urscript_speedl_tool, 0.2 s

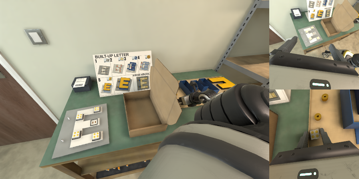R 305 496 477, -24 74 63, 93 0 36, 41. L -360 105 40, 27 64 72, 93 0 -36, 110. Base. Head -44 40. Camera 525, 0 65 76, 100 0 0

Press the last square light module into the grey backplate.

speedl(in_tool([0.000, 0.000, 0.000, 0.00, 0.00, 0.00]), a=5) # right
rq_move(255) # right
speedl(in_tool([0.000, 0.000, 0.000, 0.00, 0.00, 0.00]), a=5) # left
rq_move(0) # left
set_base([0.000, 0.000, 0.00])
set_head([0.00, 0.00])
